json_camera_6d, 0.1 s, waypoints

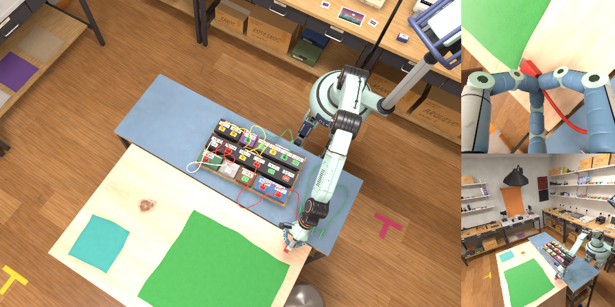R 254 405 1545, -34 74 57, 43 -42 80, 2, tips 0 -7 130, 9 3 132, -9 3 132. Base. Camera 1626, 2 -38 -92
{"arm": {"position": [0.254, 0.405, 1.545], "rotation": [-0.838, -0.518, 0.172, 0.425, -0.421, 0.801], "gripper": 0.002, "thumb": [0.000, -0.007, 0.130], "index": [0.009, 0.003, 0.132], "middle": [-0.009, 0.003, 0.132]}, "base": [0.000, 0.000, 0.000]}

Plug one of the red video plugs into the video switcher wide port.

{"arm": {"position": [0.255, 0.380, 1.521], "rotation": [-0.876, -0.483, 0.007, 0.273, -0.483, 0.832], "gripper": 0.000, "thumb": [0.000, 0.000, 0.126], "index": [-0.004, -0.003, 0.122], "middle": [0.005, -0.003, 0.122]}, "base": [0.000, 0.000, 0.000]}
